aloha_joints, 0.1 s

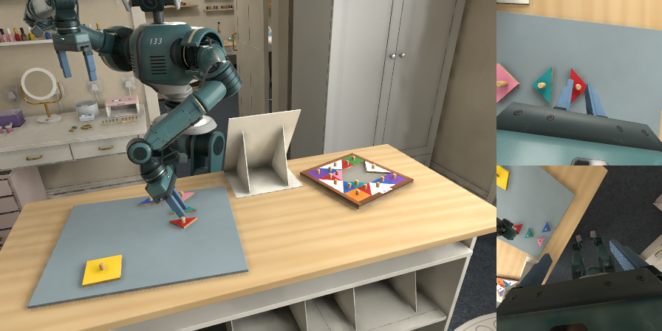R joints 118 10 -91 83 -63 97 -105, 416 18 405, 0 0 -100, 0 -100 0, 110. L joints 86 47 -116 79 -98 84 158, 458 398 60, -23 36 -91, 84 54 0, 24. Torso joints 484. Base. Camera 1074 1006 613, -76 -47 -45, -51 86 -4
[1.502, 0.827, -2.033, 1.384, -1.704, 1.458, 2.750, 0.21, 2.067, 0.177, -1.583, 1.455, -1.091, 1.698, -1.835, 1.00, 0.484, 0.000, 0.000, 0.000]

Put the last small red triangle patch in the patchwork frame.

[1.500, 0.824, -2.032, 1.378, -1.704, 1.456, 2.746, 0.21, 2.067, 0.176, -1.583, 1.455, -1.091, 1.698, -1.835, 1.00, 0.484, 0.000, 0.000, 0.000]
